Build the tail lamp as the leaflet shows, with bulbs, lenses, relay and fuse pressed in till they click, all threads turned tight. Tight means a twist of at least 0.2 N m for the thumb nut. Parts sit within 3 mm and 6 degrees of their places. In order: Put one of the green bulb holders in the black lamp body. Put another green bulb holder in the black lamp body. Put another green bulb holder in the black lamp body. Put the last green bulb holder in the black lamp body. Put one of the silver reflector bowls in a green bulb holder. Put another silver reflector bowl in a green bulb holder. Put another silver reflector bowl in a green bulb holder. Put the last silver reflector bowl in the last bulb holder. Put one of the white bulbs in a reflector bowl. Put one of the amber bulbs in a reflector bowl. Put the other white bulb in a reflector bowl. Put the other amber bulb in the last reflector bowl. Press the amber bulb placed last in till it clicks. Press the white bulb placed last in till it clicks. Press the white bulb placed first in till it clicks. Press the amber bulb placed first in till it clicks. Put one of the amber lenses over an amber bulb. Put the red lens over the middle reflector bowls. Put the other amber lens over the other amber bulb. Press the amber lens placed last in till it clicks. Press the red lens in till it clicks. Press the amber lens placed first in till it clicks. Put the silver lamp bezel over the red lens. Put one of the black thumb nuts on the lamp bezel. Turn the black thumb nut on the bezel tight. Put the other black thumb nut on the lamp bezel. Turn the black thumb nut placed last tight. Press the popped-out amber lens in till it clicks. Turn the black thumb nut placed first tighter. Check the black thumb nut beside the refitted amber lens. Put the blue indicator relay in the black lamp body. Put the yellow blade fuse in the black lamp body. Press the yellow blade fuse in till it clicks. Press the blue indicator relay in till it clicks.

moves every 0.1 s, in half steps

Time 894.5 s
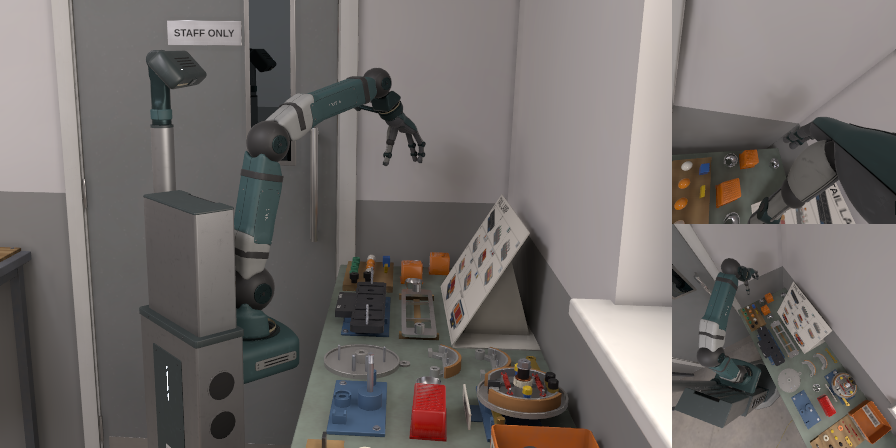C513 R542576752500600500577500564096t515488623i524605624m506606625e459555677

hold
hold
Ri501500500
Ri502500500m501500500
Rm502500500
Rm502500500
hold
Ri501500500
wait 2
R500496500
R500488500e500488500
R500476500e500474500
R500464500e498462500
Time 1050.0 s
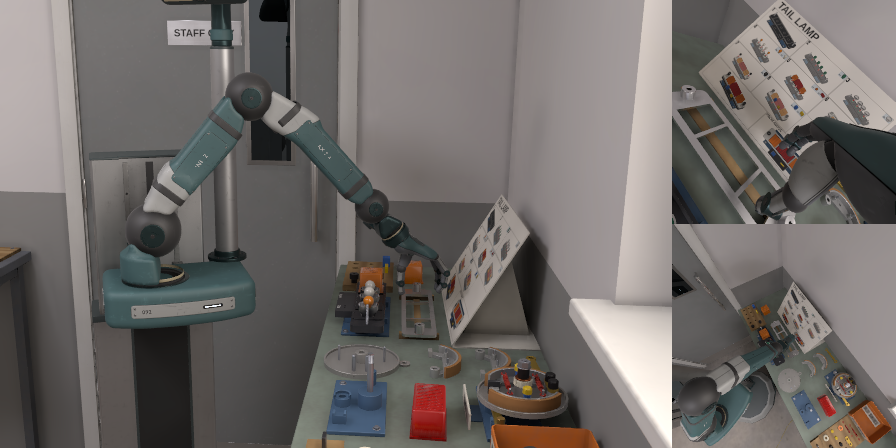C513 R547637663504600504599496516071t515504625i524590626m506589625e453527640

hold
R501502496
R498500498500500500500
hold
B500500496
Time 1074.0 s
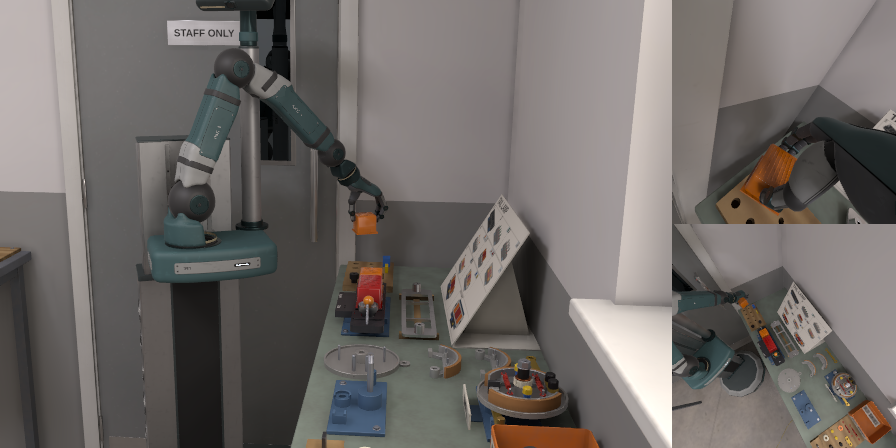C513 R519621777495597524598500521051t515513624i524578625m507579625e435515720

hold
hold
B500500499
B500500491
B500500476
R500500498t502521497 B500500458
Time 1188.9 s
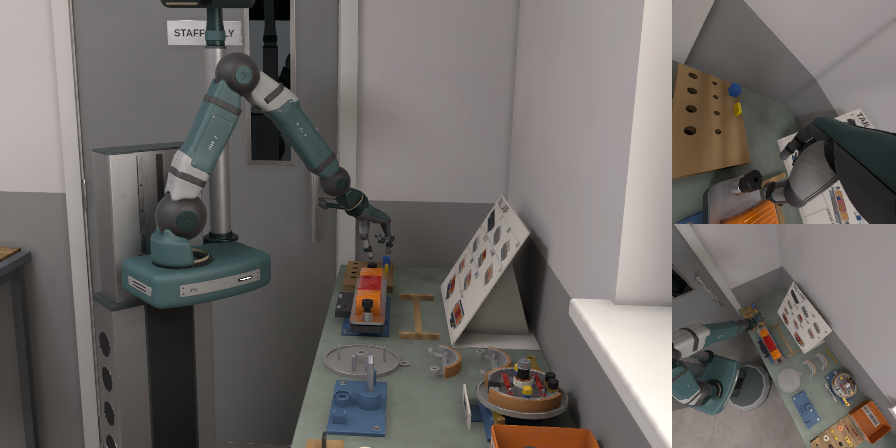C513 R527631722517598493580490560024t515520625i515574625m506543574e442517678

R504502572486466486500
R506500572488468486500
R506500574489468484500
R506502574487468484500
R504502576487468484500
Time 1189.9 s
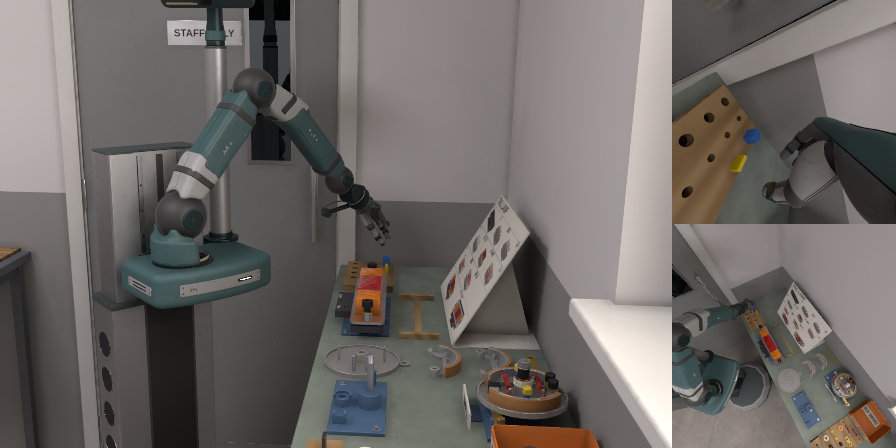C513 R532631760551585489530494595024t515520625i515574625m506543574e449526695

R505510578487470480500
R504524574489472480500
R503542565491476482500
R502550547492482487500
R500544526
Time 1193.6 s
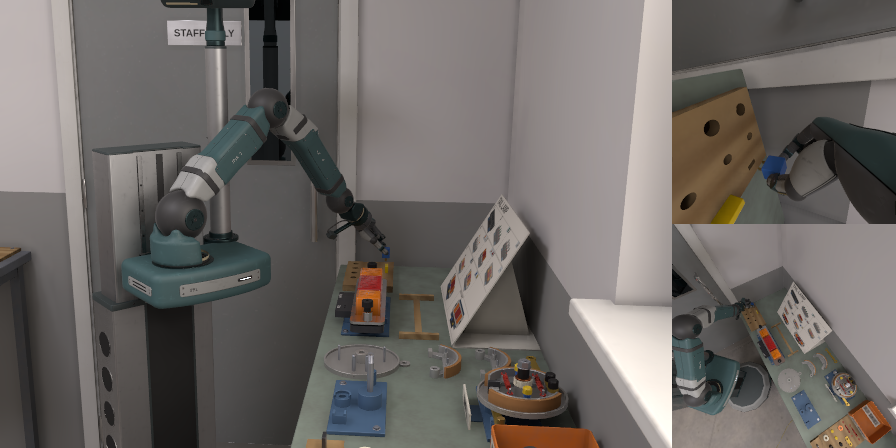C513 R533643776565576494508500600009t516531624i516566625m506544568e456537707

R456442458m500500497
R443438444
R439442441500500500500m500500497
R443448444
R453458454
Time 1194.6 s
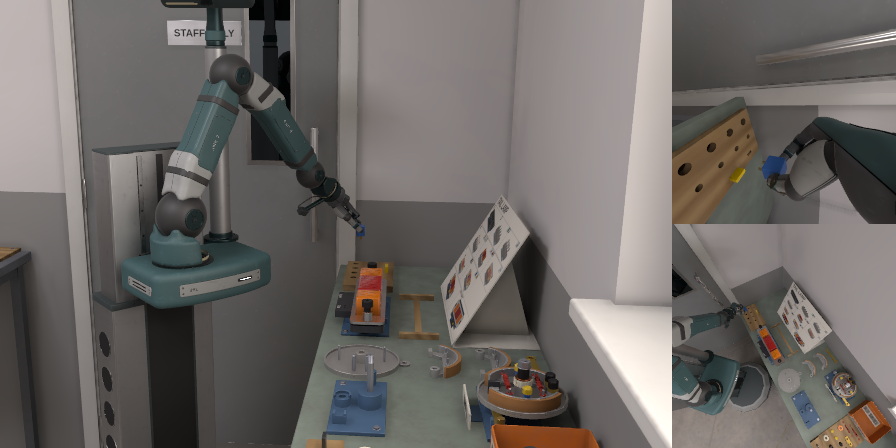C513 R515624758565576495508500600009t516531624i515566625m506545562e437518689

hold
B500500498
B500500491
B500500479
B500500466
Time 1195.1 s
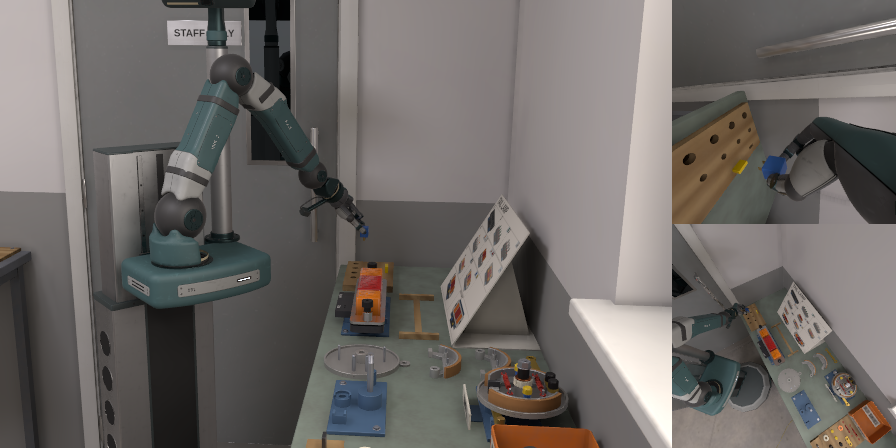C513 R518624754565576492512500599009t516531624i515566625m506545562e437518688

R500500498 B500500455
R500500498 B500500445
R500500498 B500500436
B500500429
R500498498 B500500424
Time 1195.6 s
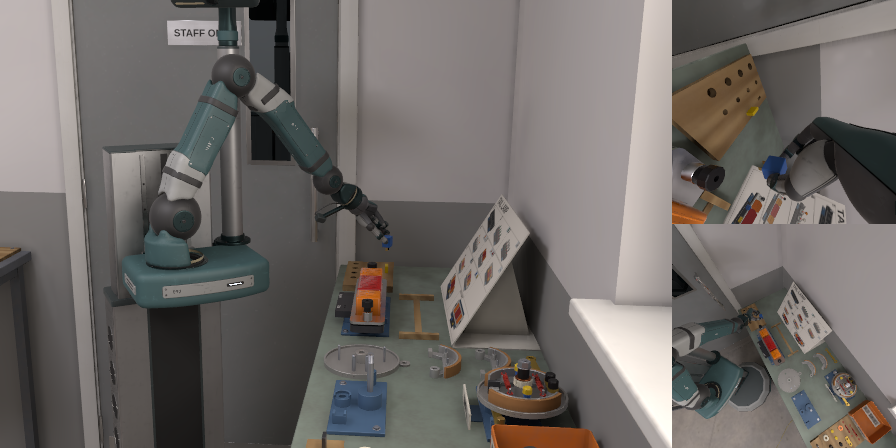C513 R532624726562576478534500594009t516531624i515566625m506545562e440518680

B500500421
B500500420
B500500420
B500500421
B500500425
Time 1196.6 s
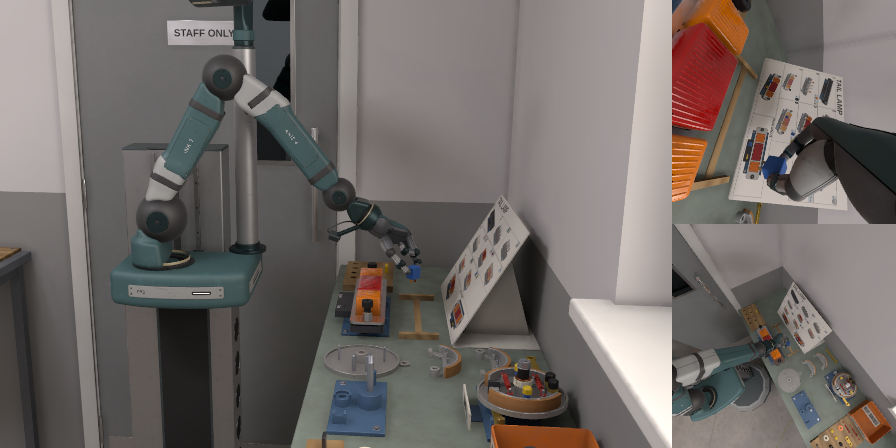C513 R541624659544576452574500568009t516531624i515566625m506545562e437518661

B500500482
B502500493
R500500502 B509500499
B523500501
B537500501
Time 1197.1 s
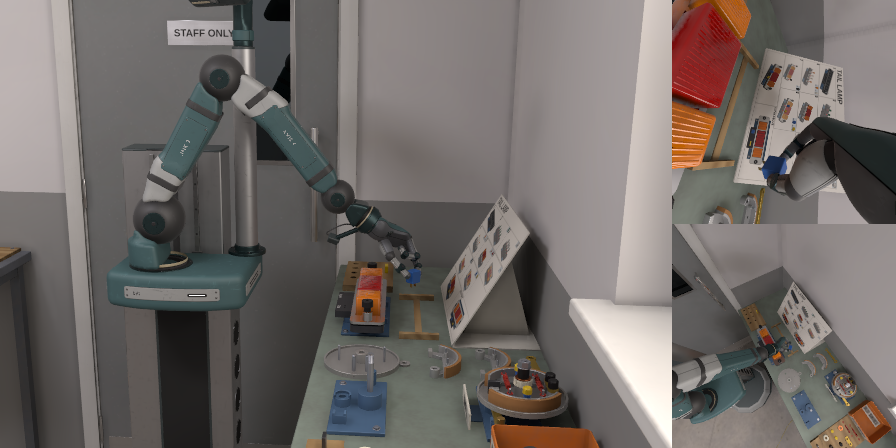C513 R540624651543575451575500566009t516531624i515566625m506545562e437518656

B549500500
B557500500
B562500500
B563500500
B559500499
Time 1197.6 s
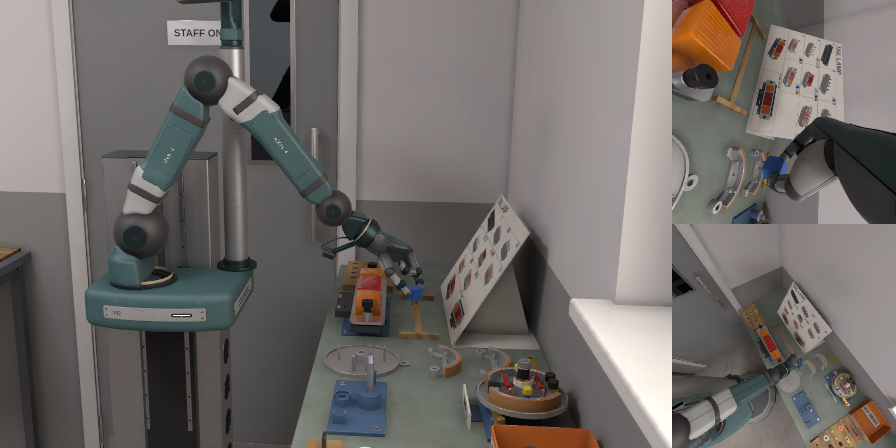C513 R538624619543576451575500566009t516531624i515566625m506545562e434518627

B552500499
B541500500
B528500500
B513500500
B503500504
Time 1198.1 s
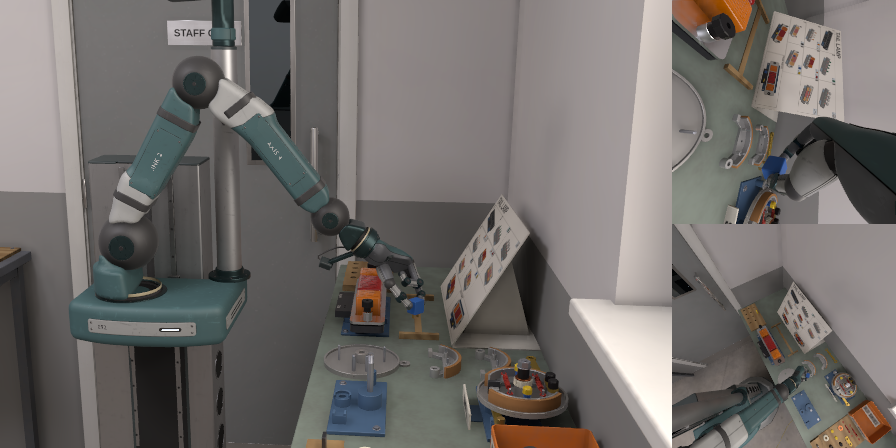C513 R537624604543576451575500566009t516531624i515566625m506545562e433518608

B499500514
B499500527
B500500539
R500500502t501522492 B500500549
B500500559
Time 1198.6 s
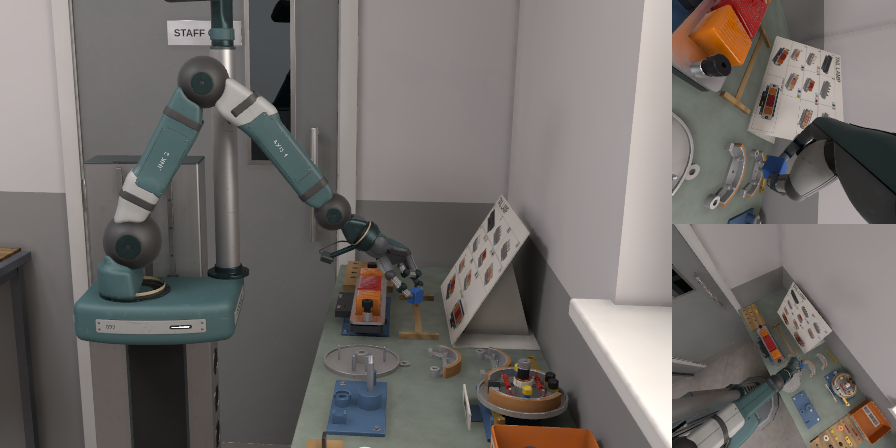C513 R538624622549576457566500575009t515531624i515566625m506545562e434518612

B500500567
R500498502 B500500573
B500500578
B500500580
B500500582
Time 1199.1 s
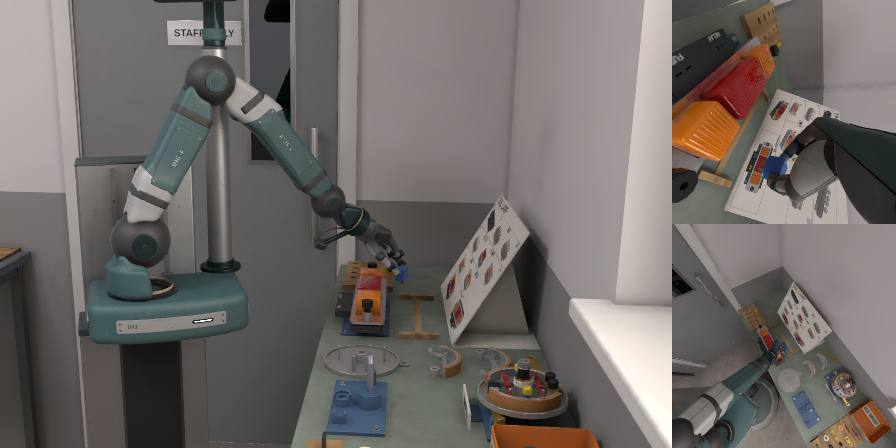C513 R533624661559576472543500590009t515531624i515566625m506545562e436518622

B500500580
R500500500500498498500 B500500577
B500500572
R498500500500500500500 B500500565
B500500557
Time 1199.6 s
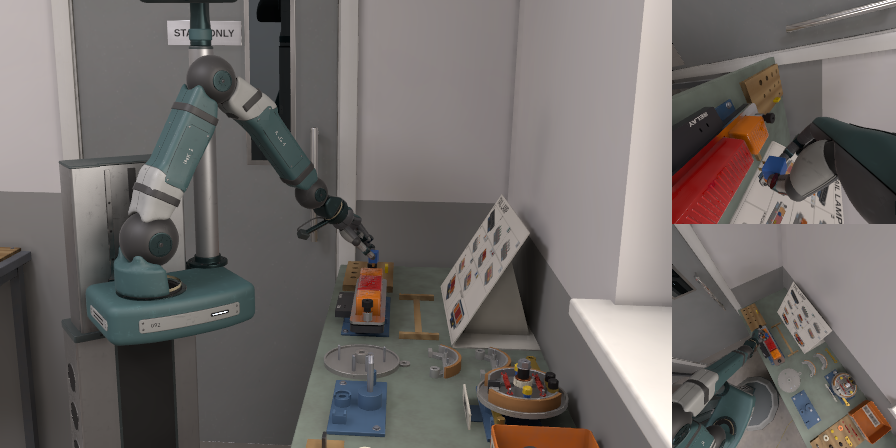C513 R518624695565575488518500598009t515531624i515566625m506545562e435518633

B500500548
R500500500 B500500537
B500500526
R500500498 B500500513
R501498496
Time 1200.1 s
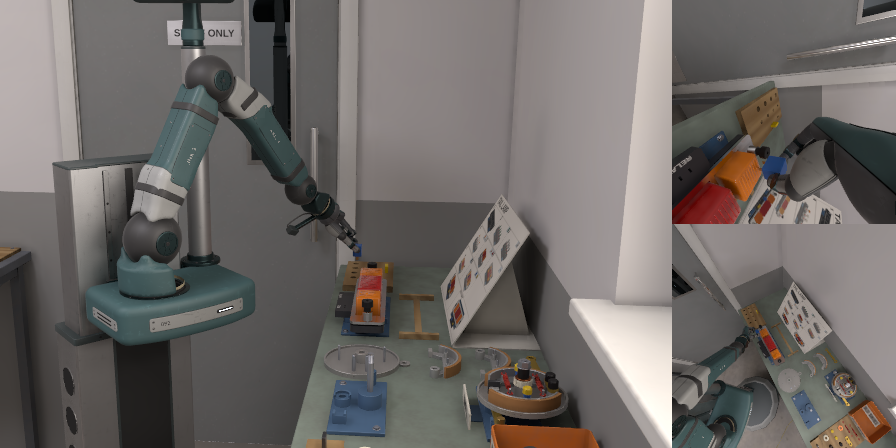C513 R511624706566575495508500600009t515531624i515566625m506545562e433518637

hold
R500500500
hold
hold
hold
R495498491
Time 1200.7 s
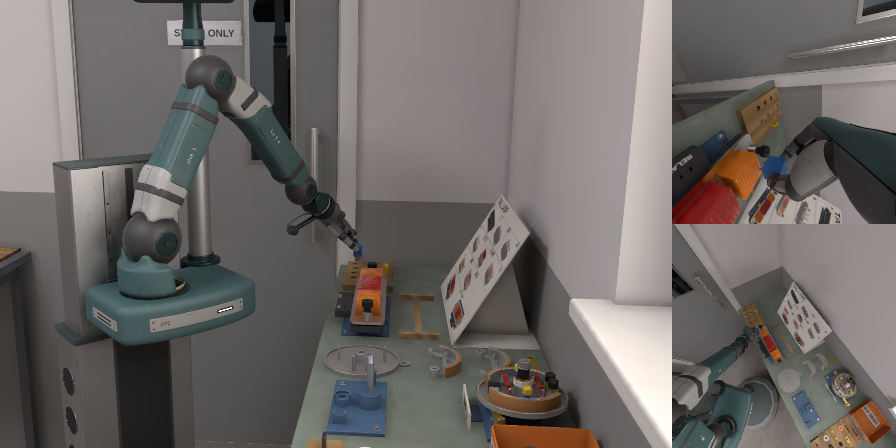C513 R511624706566575495508500600009t515531624i515566625m506545562e433518637

R489500482
R481522468498500498500
R477550458
R477570458498500498500
R480574462498500498500
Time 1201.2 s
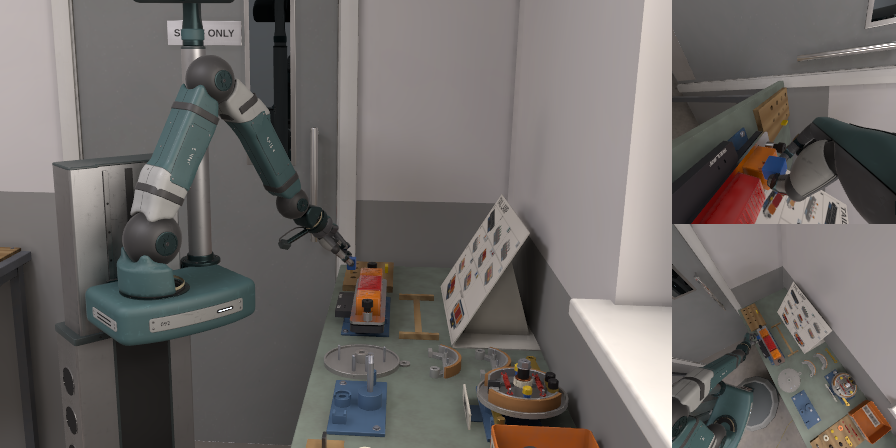C513 R506633698567574494508501600009t515531624i515566625m506545562e434519637

R486560475
R494542487498500500500
R499522496
hold
hold
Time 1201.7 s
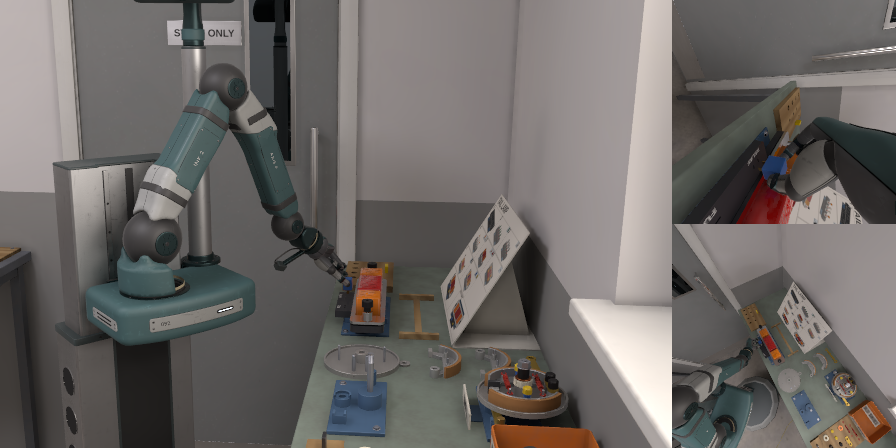C513 R504642695567574493508502600009t515531624i515566625m506545562e439522641

hold
hold
R500504500502502500500
R500510500
R500514500
R500512500
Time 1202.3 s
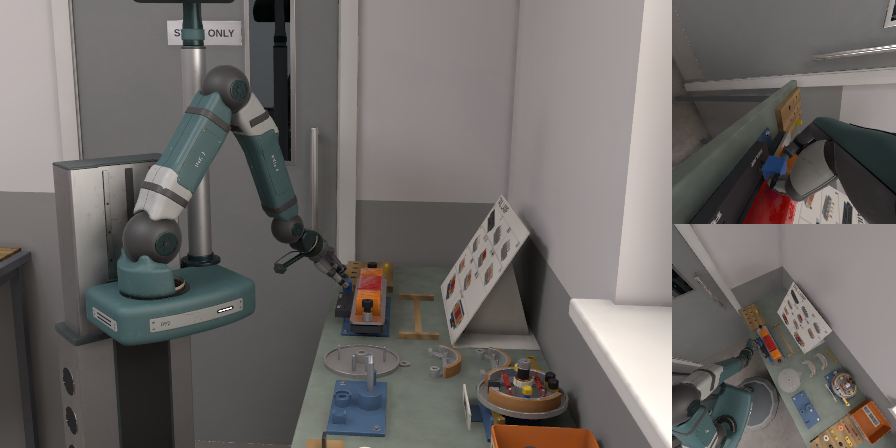C513 R504644695567574493509501600009t515531624i515566625m506545562e441523643

R500506500
R500504500
R500504502
R498504502
R496502501
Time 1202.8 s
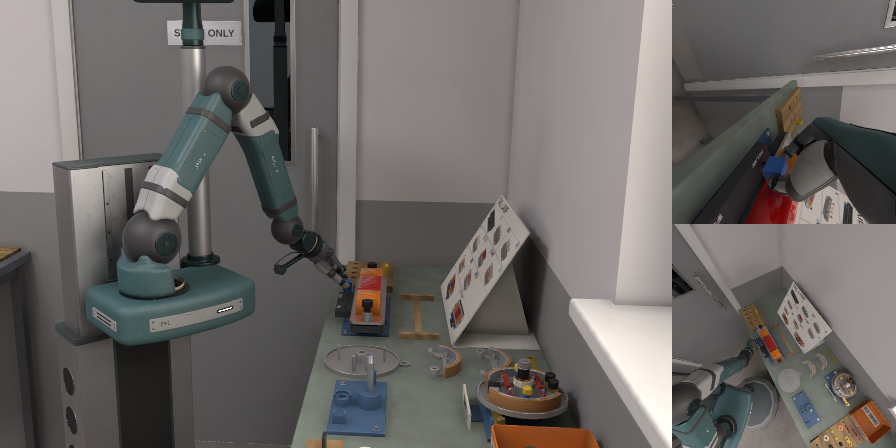C513 R504644695567574493509501600009t514531624i515566625m506545562e441524643

R496502499500500500500
R497504495
R499504494
R501502496
R505502497
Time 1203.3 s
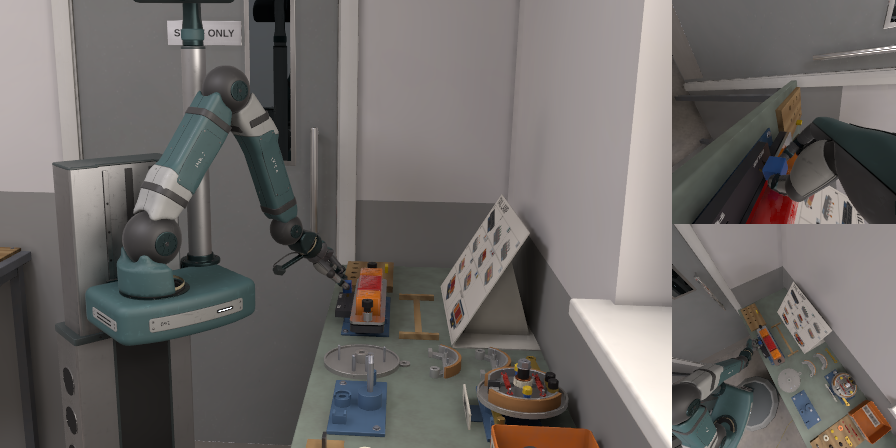C513 R504644694567574493509501600009t514531624i515566625m506545562e441524643

R504502499
R504502501
R502502502t504522492i504476491
R502504502
R500504502
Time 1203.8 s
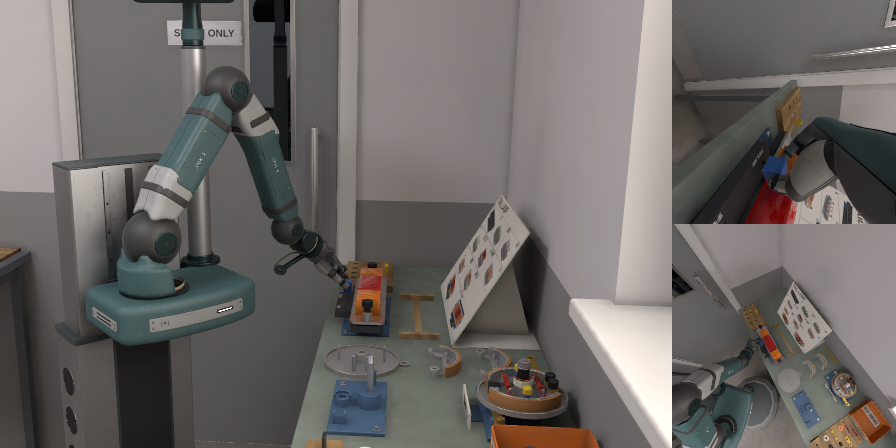C513 R505645695567574493509501600009t514531624i515566625m506545562e441524643

R498504500
R498506498
R498508498
R498510500
R500510500
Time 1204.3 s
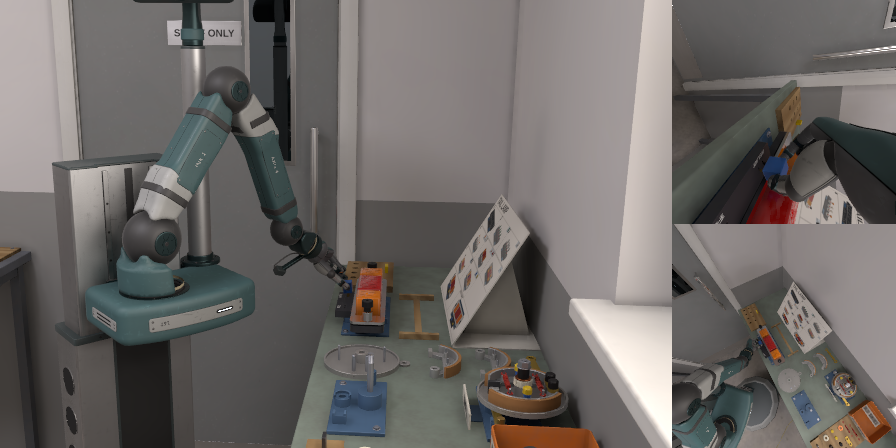C513 R504645695568573494509500600009t514531624i515566625m506545562e441524643

hold
hold
hold
R500504500
R500496500
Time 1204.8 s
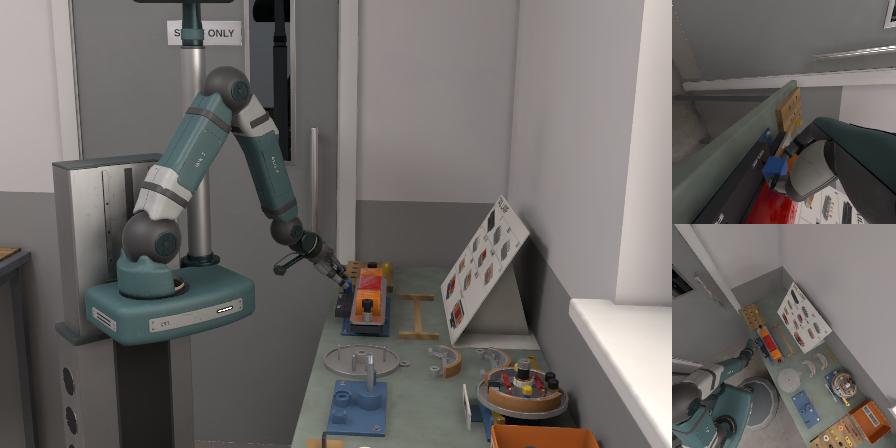C513 R504645695567574494509501600009t514531624i515566625m506545562e441524643

R500490500
R500488498
R498490498
hold
hold
hold
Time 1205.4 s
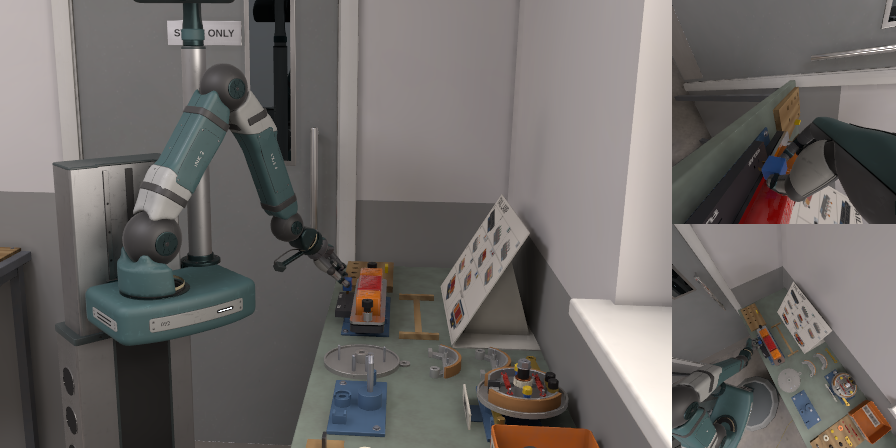C513 R504643695567574493509501600010t515531624i515565625m506545562e440522642

R502506500
R502510502
R502512502
R500510500
R502504500
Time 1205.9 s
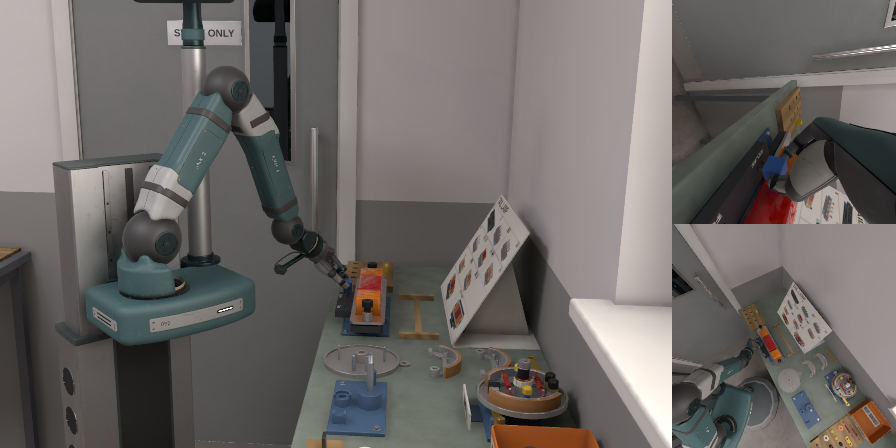C513 R505644695567574493509501600009t515531624i515565625m506545562e441524643

R502504502500502502500
R502504502500500502500
R498504502
R494504501
R494504499
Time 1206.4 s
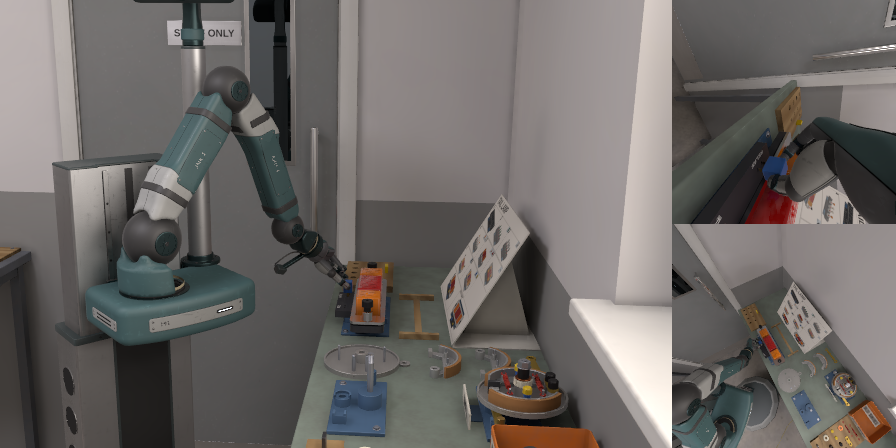C513 R504644695567574493509501600009t514531624i515565625m506545562e441524643

R497504495
R499504494
R503504494500502500500
R505504497t505523492i504477492
R506504499
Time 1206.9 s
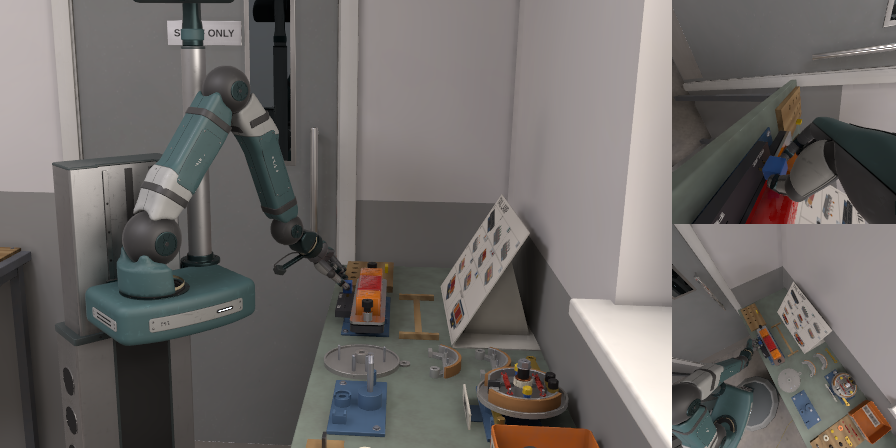C513 R504645694567574493510500600009t515531624i515566625m506545562e441524643

R506504501
R504504503
R501504504
R498504502
R496504499
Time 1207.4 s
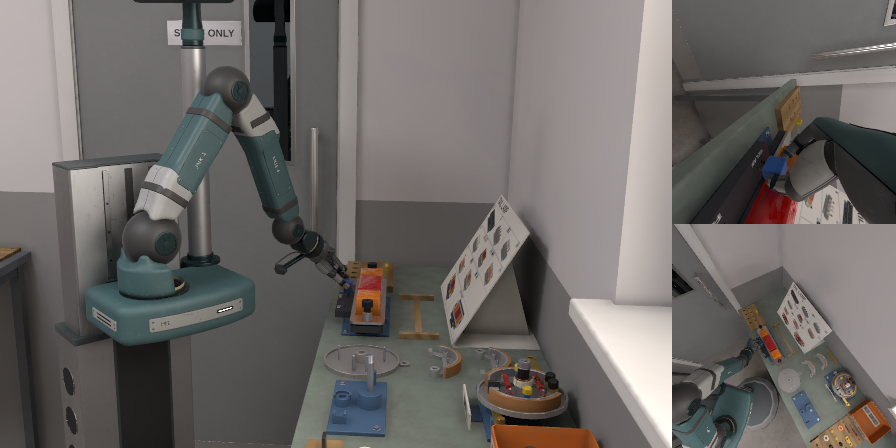C513 R505644695567574493510500600010t515531624i515565625m506545562e441524643

R498506500
R498510500
hold
R498512500
R500512500
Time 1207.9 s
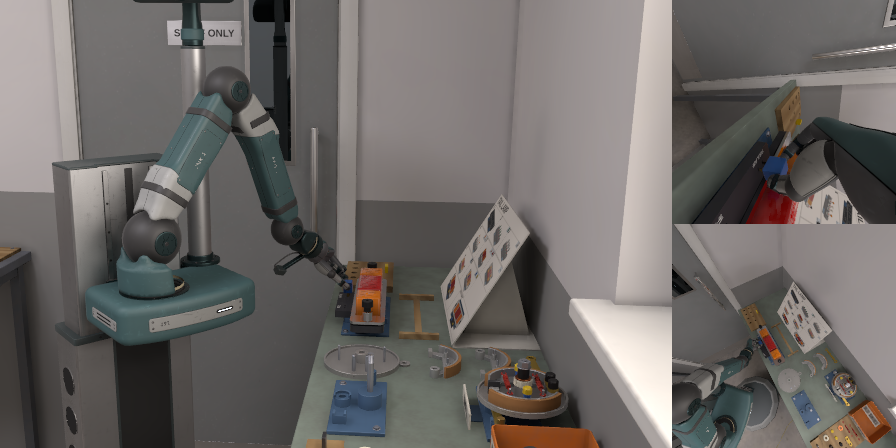C513 R505645695567574494509500600009t514531624i515565625m506545562e441524643

hold
hold
R500504500
R498498500
R500492500
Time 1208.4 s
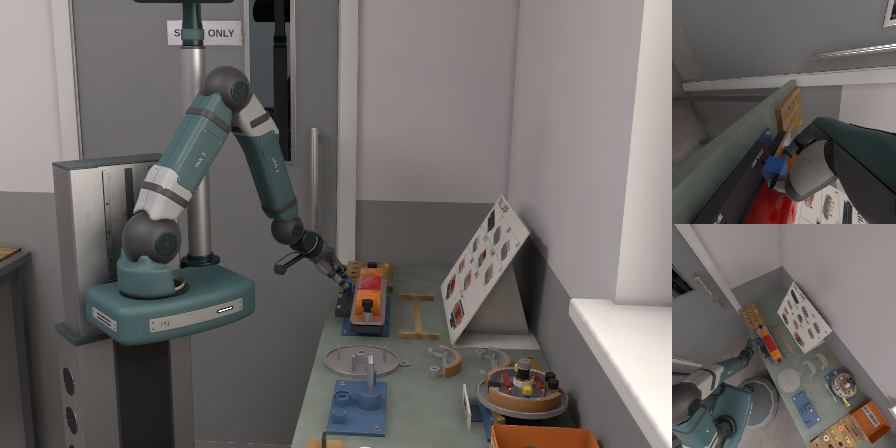C513 R505644695567574493510500600010t515531624i515565625m506545562e441524643

R500488500
R500490500500500500500
hold
hold
R500500500498498498500
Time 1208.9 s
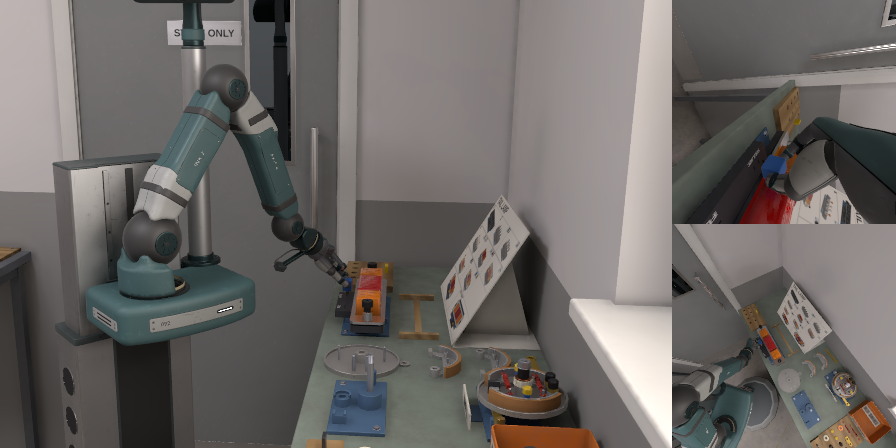C513 R505643695567574493509501600010t518531624i515565625m506545562e440523642

R498502500494496497500t501523492
R498504500492494497500
R500506500493494495500
R500508500
R500510500
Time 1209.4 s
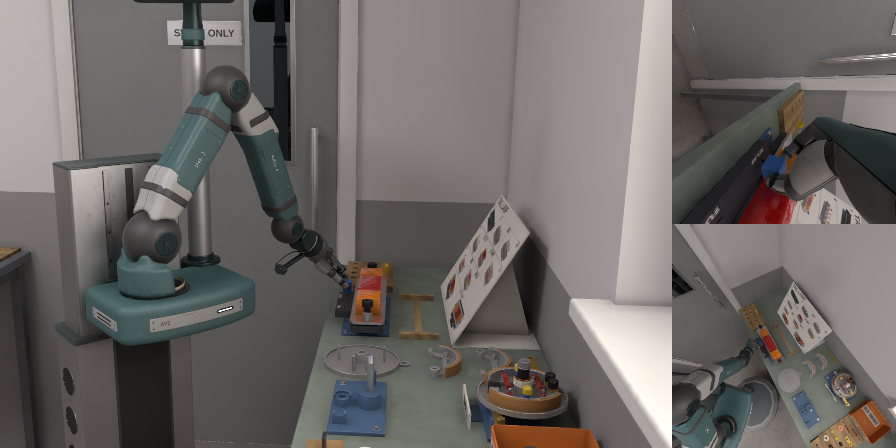C513 R505644695570572493505505600010t517531624i515565625m506545562e440523643

R500506500500500500500
R500504500
R500504502
hold
R498504500
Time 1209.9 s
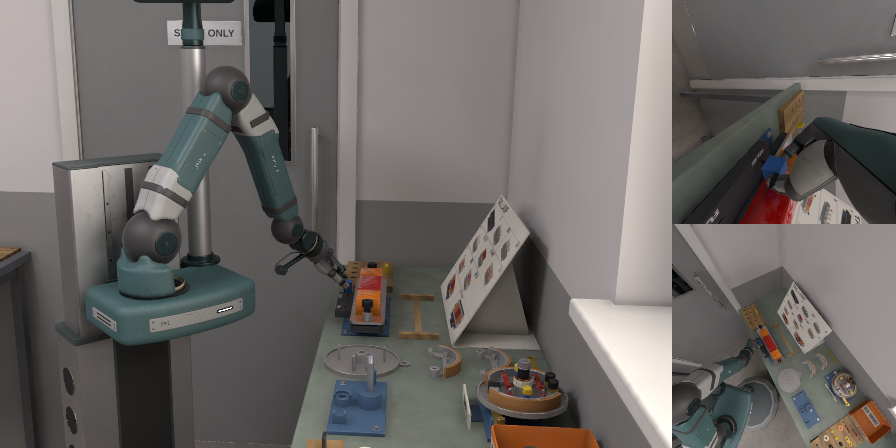C513 R505644695570571493505505600010t516531624i515565625m506545562e441524643

R496504497t501523492
hold
R499504496
R501502496
R503502496
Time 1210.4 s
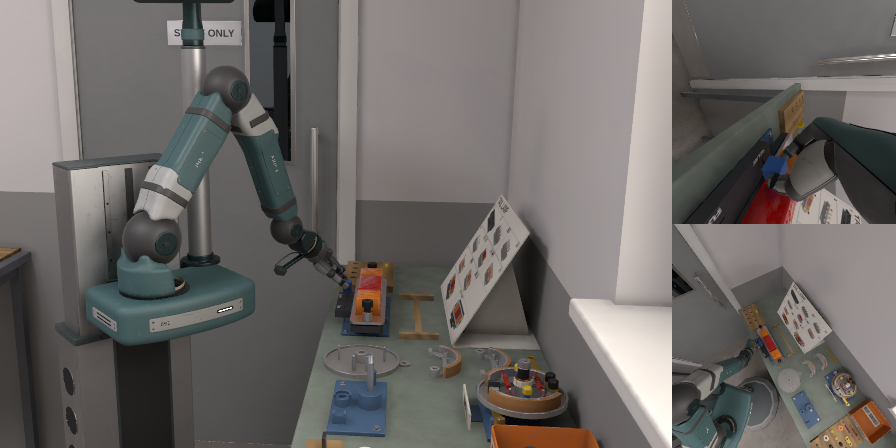C513 R504644695570571493505505600009t516531624i515566625m506545562e441524643

hold
R502502500
hold
R502502502
R500502500
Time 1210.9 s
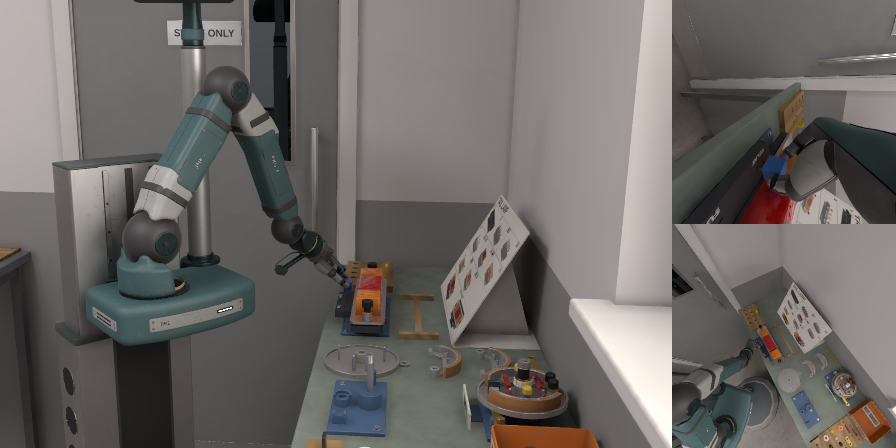C513 R505644695570571493505505600010t515531624i515565625m506545562e441524643

hold
R498506498
R500508500
R500510500
R500510500
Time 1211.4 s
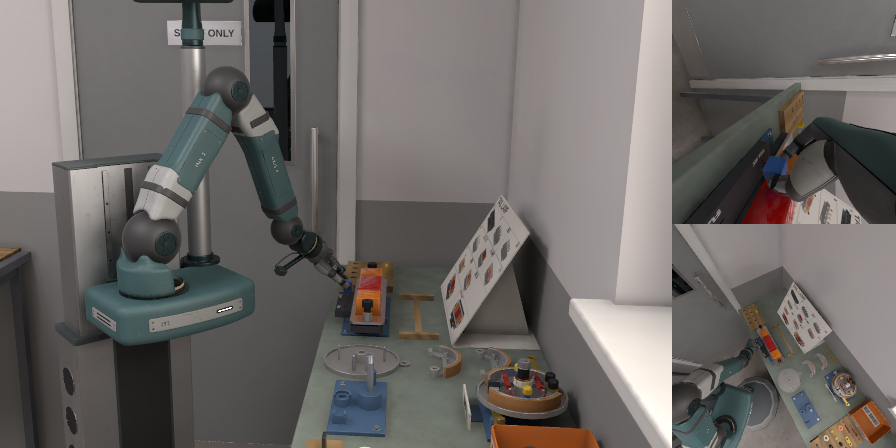C513 R504645695570571493505504600009t514531624i515565625m506545562e441524643

R500510498
hold
hold
R500504500
R500496500
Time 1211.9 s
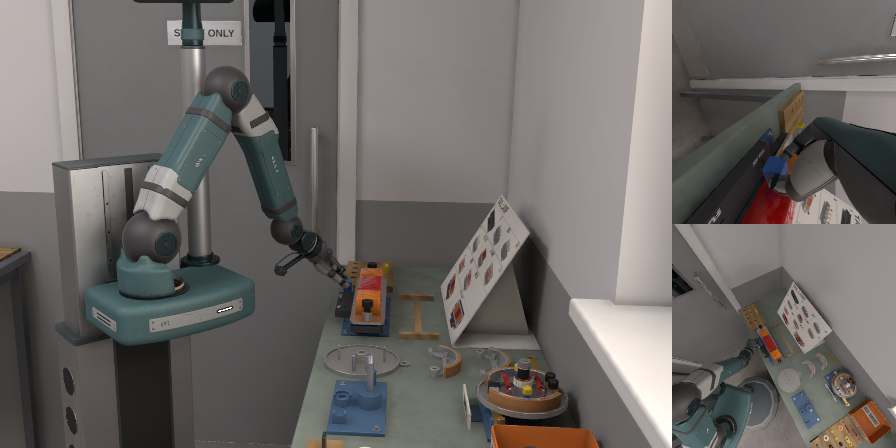C513 R504644695570571493505505600009t514531624i515566625m506545562e441524643

R500492498
R500488498
hold
R500496500
hold
hold
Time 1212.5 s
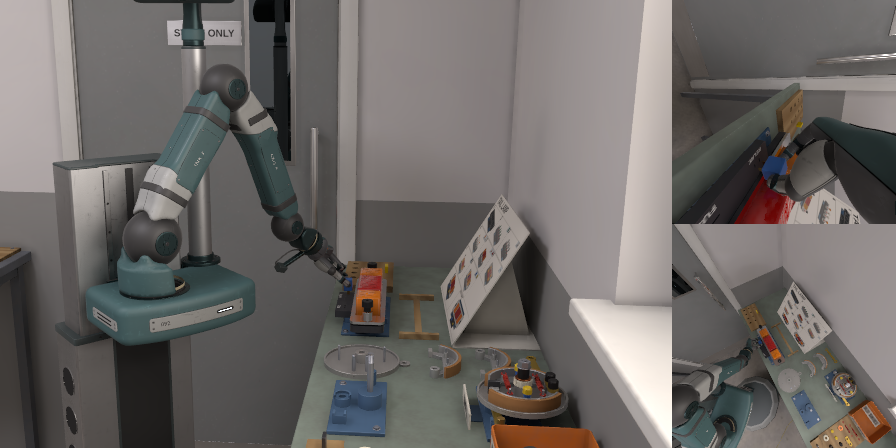C513 R504643695569572493505505600010t515531624i515565625m506545562e440523642

hold
hold
R500500500502502502500
R500502500504504503500
R500504500505506505500
R500506500505506505500
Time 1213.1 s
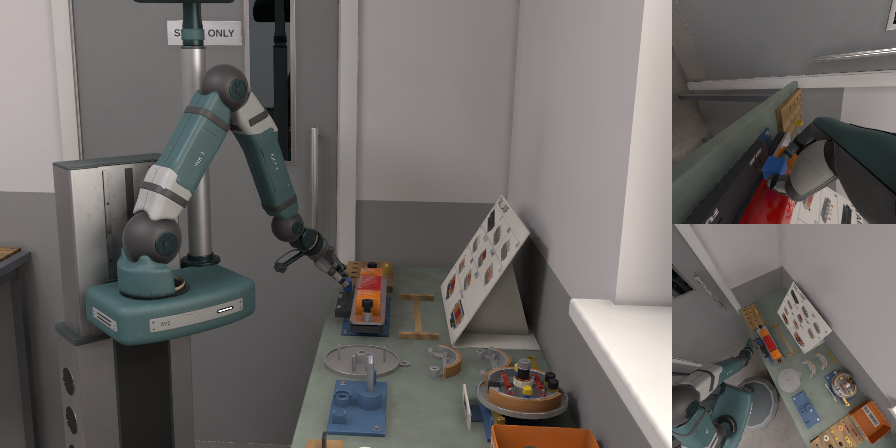C513 R504643695567574493508502600010t515531624i515565625m506545562e440523642

R500508500506504503500
R500510500
R502506500
R504504503
R501504504
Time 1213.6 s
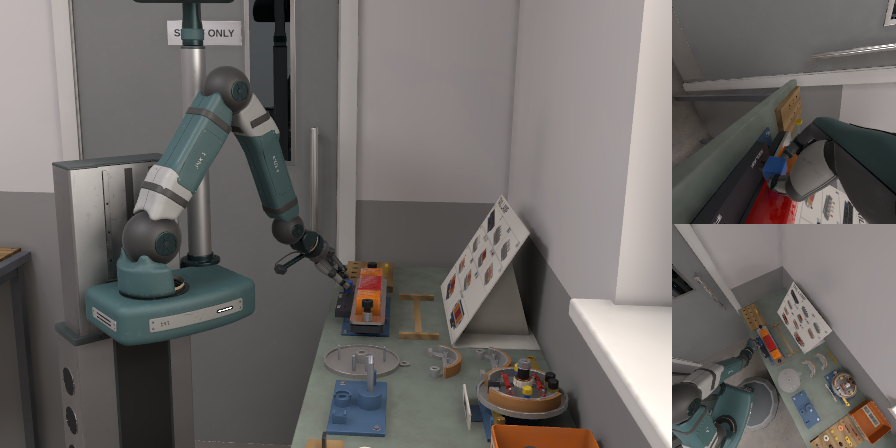C513 R505645695567574493509501600010t514531624i515565625m506545562e441524643

R497504504t504523492
R494504499
R494504497
R497504495
R499504494
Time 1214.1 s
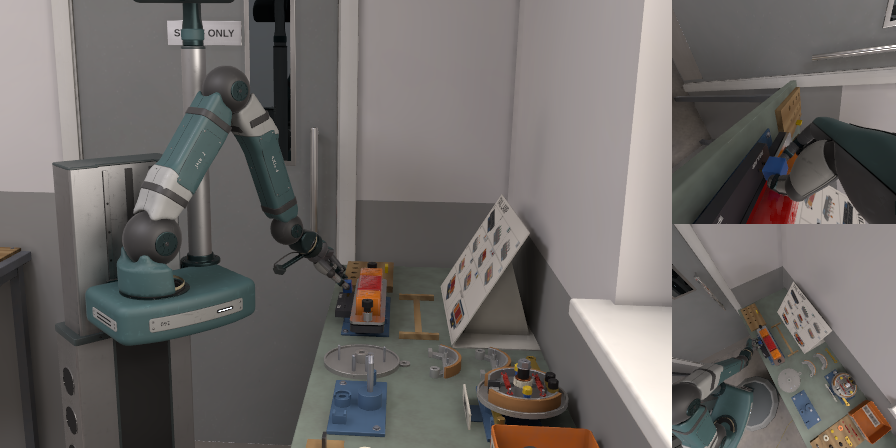C513 R504645695567574494509500600010t514531624i515566625m506545562e441524643

R501504492
R505504495498502502500
R506504499
R506504501
R503504505500500500500
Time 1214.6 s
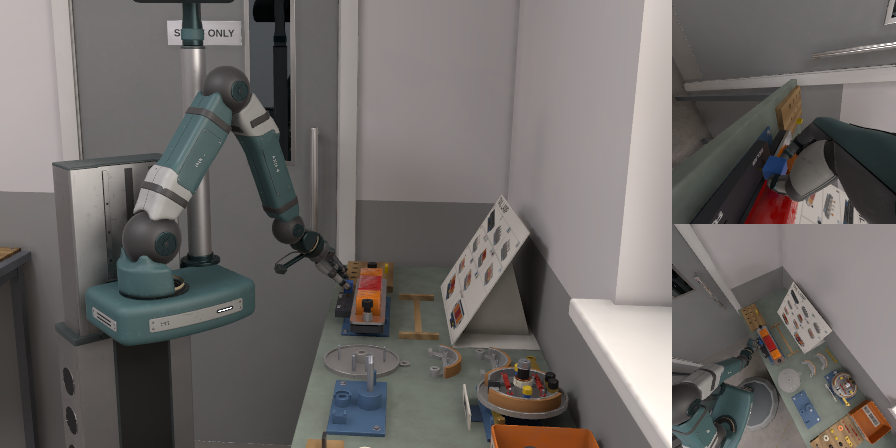C513 R505644695567574493510501599010t515531624i515565625m506545562e441524643

R501504506
R498504502
R496504499
R496506499
R498508500
